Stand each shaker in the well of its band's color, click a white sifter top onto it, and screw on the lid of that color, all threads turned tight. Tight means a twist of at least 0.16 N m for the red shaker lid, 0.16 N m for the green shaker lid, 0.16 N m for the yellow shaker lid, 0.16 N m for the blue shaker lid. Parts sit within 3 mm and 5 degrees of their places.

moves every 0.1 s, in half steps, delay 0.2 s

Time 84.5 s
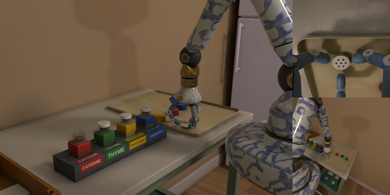C517 R538611515500600500467500595044t500470633i526515633m474515633e573479490

Rt500504500i495498500m504497500
Rt500503500i496498500m504497500
Rt500499500i496497500m500500501
Ri498499499m502499499
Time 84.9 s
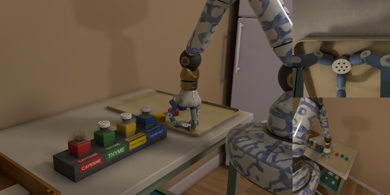C517 R538613515500600500467500595033t500476632i521513632m479513632e572480491

Rt500501499i496498498m504498498
Ri497498498
R500498500
R500490500
R500476500
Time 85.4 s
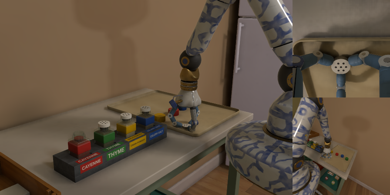C517 R538613515500600500467500595031t500476631i520511632m480511632e571480491

R502470499
R500478500
hold
hold
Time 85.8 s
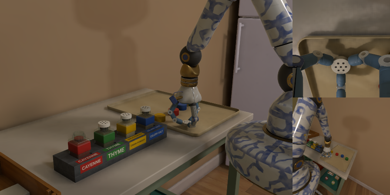C517 R538609515500600500467500595031t500476632i520511632m480511632e574478489

hold
R496480487500496500500
R489460468501490504500
R476452440505480509500
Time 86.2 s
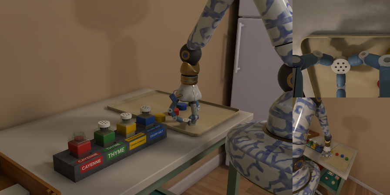C517 R538608515500600500467500595031t500476632i520511632m480511632e575478488

R460450423509470516500
R447452416511462522500
R440456419511460526500m503498499
R432462419509456529500
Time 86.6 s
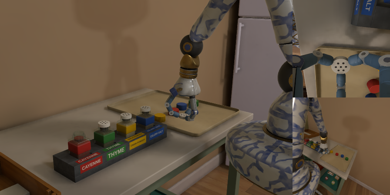C517 R532599503493600504454493589031t500476632i520511632m480511632e583472479

R428466422511452528500
R423468426512452523500
R418470428510450518500m503498498
R414474429509450510500
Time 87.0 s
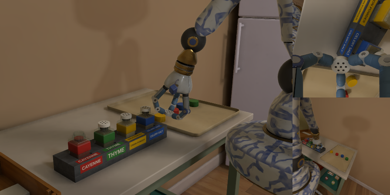C517 R517590487471596507431475568031t500476632i520511632m480511632e590470472

R413476434512450505500
R411478434512452505500
R411480434513452500500
R410482437513454489500
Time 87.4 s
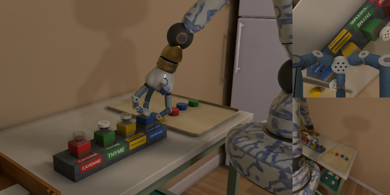C517 R501585473462593503416465540031t500476632i520511632m480511632e583472471

R406486438513454477500
R402490437512456465500
R404496439510460461500
R414504442508466466500
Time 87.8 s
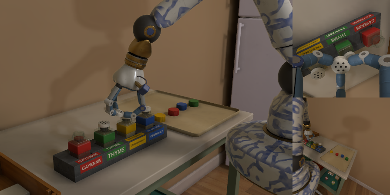C517 R478580457471596498404471499031t500476632i520511632m480511632e566479471

R423512445506472473500
R448524462503480484500
R474534479503488495500
R491522492
